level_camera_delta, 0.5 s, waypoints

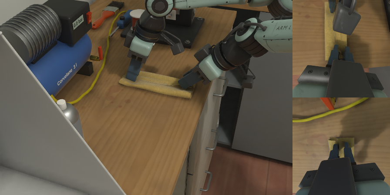R -46 522 746, -31 95 3, 24 5 97, 19. L 96 514 699, -56 75 36, 53 0 85, 20. Camera 541, -1 63 77, 100 2 0

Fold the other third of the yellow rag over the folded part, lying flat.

R500500502500500500493 L500500500501501501488
